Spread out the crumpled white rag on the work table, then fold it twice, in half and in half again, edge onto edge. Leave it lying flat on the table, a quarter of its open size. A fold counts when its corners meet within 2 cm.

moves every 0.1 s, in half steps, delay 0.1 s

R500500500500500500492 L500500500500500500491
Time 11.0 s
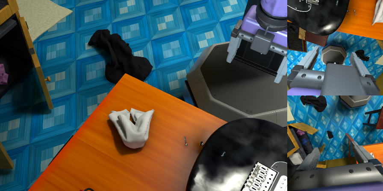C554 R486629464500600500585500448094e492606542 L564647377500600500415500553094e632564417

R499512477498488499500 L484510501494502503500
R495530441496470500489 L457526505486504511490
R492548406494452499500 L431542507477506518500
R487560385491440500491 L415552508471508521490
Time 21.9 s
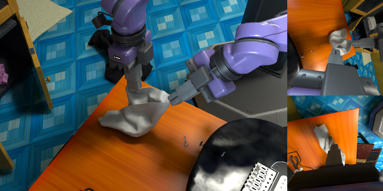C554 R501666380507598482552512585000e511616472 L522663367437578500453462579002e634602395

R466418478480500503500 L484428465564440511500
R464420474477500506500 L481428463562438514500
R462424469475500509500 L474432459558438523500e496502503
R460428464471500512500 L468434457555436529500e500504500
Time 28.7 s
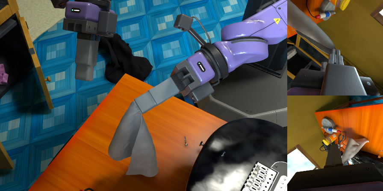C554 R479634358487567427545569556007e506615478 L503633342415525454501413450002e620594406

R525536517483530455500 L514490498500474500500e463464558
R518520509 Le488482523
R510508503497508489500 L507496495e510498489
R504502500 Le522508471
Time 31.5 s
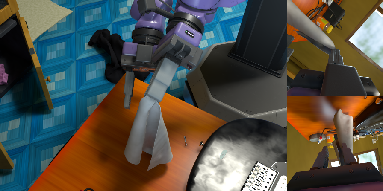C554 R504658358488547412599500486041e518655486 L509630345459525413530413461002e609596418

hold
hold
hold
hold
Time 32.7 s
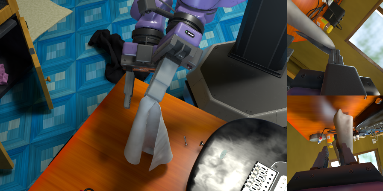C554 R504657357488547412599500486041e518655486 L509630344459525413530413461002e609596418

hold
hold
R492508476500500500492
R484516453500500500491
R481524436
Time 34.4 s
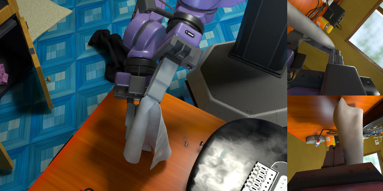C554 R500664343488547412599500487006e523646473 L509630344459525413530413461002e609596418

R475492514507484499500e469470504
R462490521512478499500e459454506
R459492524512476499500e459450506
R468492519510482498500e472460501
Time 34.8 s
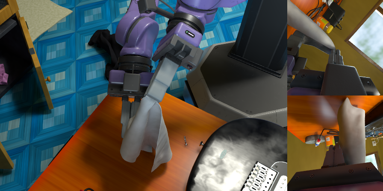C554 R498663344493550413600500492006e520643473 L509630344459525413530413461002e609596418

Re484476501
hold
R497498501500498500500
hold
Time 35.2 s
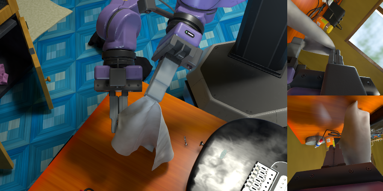C554 R494662346500553415600500500006e517638474 L509630345459525413530413461002e609596418

R500500500
hold
hold
hold
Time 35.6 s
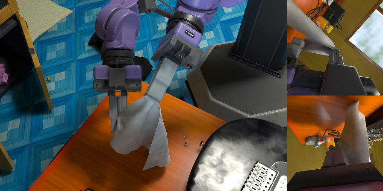C554 R493662346500553415600500500006e516638474 L509630345459525413530413461002e609596418

hold
hold
hold
hold
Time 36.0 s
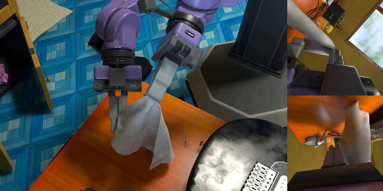C554 R493662346500553415600500500006e516638474 L509630344459525413530413461002e609596418

hold
hold
hold
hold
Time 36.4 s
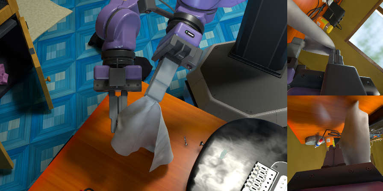C554 R493662346500553415600500500006e517638474 L509630344459525413530413461002e609596418

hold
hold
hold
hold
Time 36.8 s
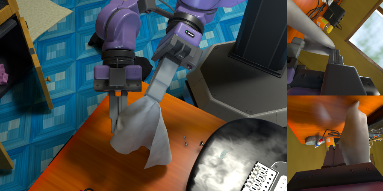C554 R493662346500553415600500500006e517638474 L509630344459525413530413461002e609596418

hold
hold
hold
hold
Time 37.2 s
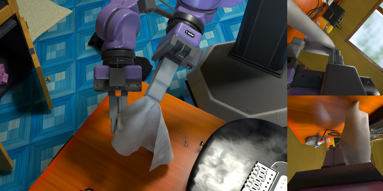C554 R493662346500553415600500500006e517638474 L509630344459525413530413461002e609596418

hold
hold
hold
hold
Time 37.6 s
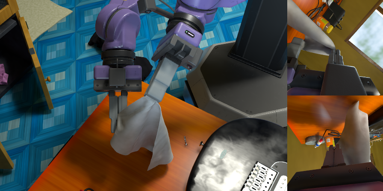C554 R493662346500553415600500500006e516638474 L509630344459525413530413461002e609596418

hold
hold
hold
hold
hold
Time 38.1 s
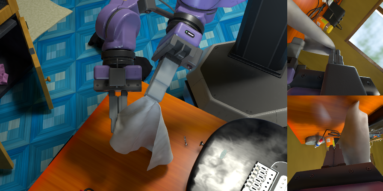C554 R493662346500553415600500500006e516638474 L509630344459525413530413461002e609596418

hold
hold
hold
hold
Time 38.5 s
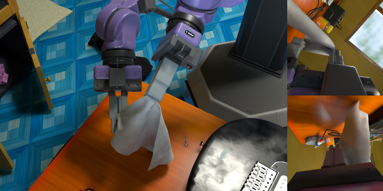C554 R493662346500553415600500500006e517638474 L509630344459525413530413461002e609596418

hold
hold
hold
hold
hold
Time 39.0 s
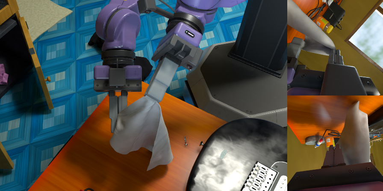C554 R493662346500553415600500500006e516638474 L509630344459525413530413461002e609596418

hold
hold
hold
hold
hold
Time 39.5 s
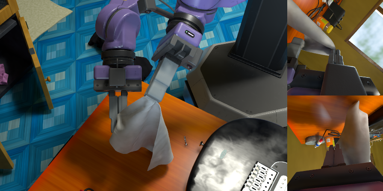C554 R493662346500553415600500500006e516638474 L509630344459525413530413461002e609596418

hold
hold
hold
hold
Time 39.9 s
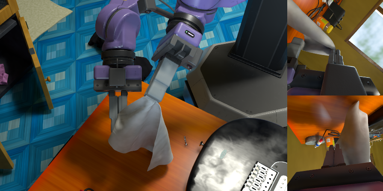C554 R493662346500553415600500500005e516638474 L509630344459525413530413461002e609596418

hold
R485484512512496520500e482472504 L497500496500510500500
R469470525523492539500e469452507 L494502495500522500500
R454456537533488558500 L492502494500530500500
R449452541537486564500 L492502494500536500500
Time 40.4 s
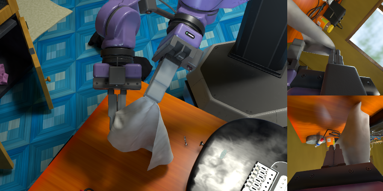C554 R492660347498556417600507502005e515635474 L508630344456525414529413460002e610595417

R451450538538486565500 L492504494502536501500
R456446533540486566500 L492506494503538499500
R459444526540486566500 L492506494503538499500
R463442524539486568500 L492504494501538498500
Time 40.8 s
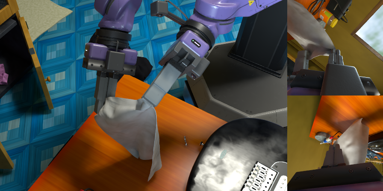C554 R484653353482568429591539514006e511625474 L507631343440525424521413455002e616592411

R467442521539486568500 L492504494500536500500
R471440517538486567500 L489504494500536500500
R475440514538488567500 L490504493500536500500
R478440511538488565500 L490502493500538500500
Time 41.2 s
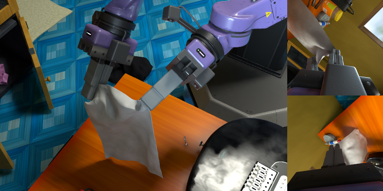C554 R479644357462571441571564531006e512615472 L506632342427526437511413451002e621593406

R483440507538488565500 L493504492500536500500
R487444504536488561500 L492504494500534500500
R492458503524490544500 L497502494500524500500
R495476502514494525500
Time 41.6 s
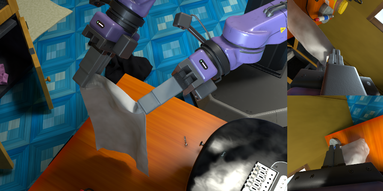C554 R476635358441565452543576549006e516608468 L504632341416526452501413450002e624598402

R496490503506498510500 L498500499
hold
hold
hold
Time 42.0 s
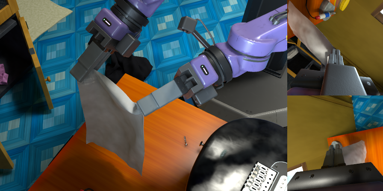C554 R475632358435561454534577555006e517606467 L504632341413526457498413450002e624600401

hold
hold
hold
hold
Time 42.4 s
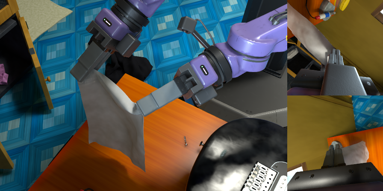C554 R475632358435561454534577555006e518606467 L504632340413526457498413450002e624600402

hold
hold
hold
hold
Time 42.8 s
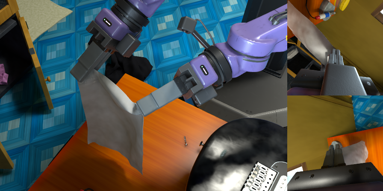C554 R475632358435561454534577555006e518606467 L504632340413526457498413450002e624600402

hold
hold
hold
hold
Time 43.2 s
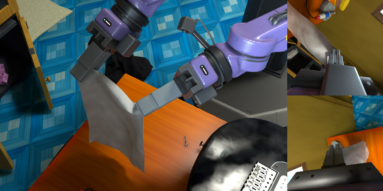C554 R475632358435561454534577555006e518606467 L504632340413526457498413450002e624600402

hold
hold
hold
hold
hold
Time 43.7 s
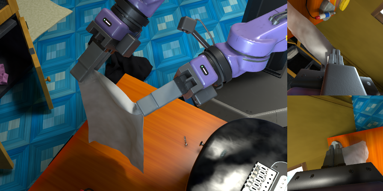C554 R475632358435561454534577555005e518606467 L504632340413526457498413450002e624600402

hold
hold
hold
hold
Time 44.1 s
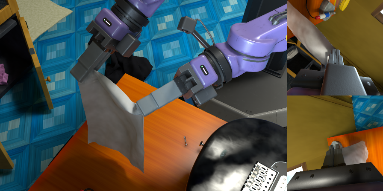C554 R475632358435561454534577555006e518606467 L504632340413526457498413450002e624600402

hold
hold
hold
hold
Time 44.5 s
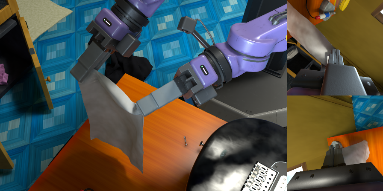C554 R475632358435561454534577555006e518606467 L504632340413526457498413450002e624600402

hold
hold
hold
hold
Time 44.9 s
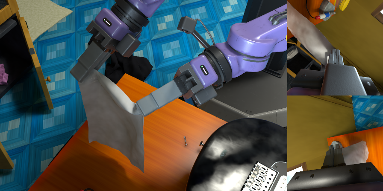C554 R475632358435561454534577555006e518606467 L504632340413526457498413450002e624600402

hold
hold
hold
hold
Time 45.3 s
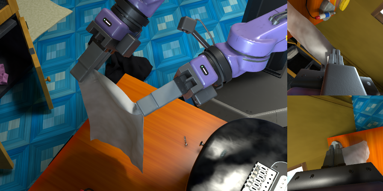C554 R475632358435561454534577555006e518606467 L504632340413526457498413450002e624600402

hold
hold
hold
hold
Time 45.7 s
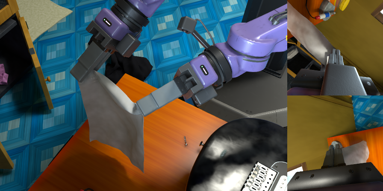C554 R475632358435561454534576555005e518606467 L504632340413526457498413450002e624600402

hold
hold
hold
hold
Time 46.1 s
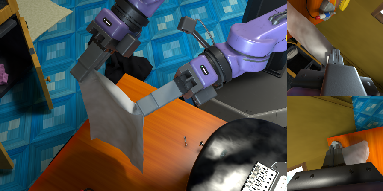C554 R475632358435561454534576555006e518606467 L504632340413526457498413450002e624600402

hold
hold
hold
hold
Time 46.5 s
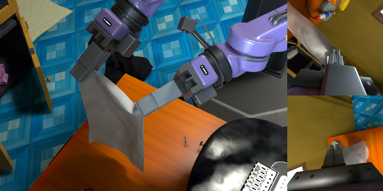C554 R475632358435561454534577555006e518606467 L504632340413526457498413450002e624600402

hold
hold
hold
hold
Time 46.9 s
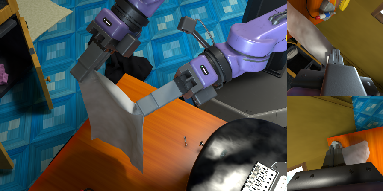C554 R475632358435561454534577555005e518606467 L504632340413526457498413450002e624600402

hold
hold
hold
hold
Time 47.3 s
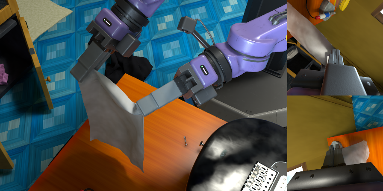C554 R475632358435561454534577555006e518606467 L504632340413526457498413450002e624600402

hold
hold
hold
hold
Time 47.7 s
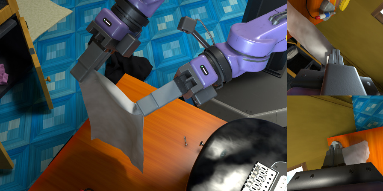C554 R475632358435561454534576555006e518606467 L504632340413526457498413450002e624600402

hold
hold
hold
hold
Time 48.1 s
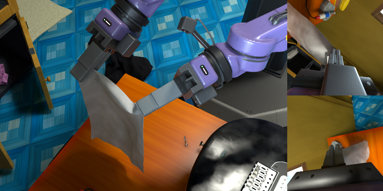C554 R475632358435561454534577555006e518606467 L504632340413526457498413450002e624600402

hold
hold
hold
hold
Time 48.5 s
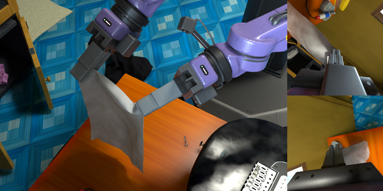C554 R475632358435561454534577555006e518606467 L504632340413526457498413450002e624600402

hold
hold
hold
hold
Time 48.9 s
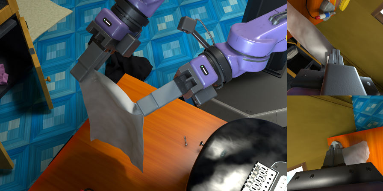C554 R475632358435561454534576555005e518606467 L504632340413526457498413450002e624600402

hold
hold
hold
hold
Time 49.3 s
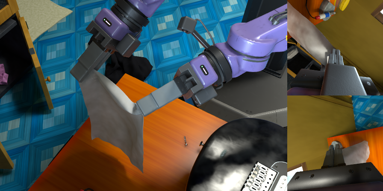C554 R475632358435561454534577555006e518606467 L504632340413526457498413450002e624600402

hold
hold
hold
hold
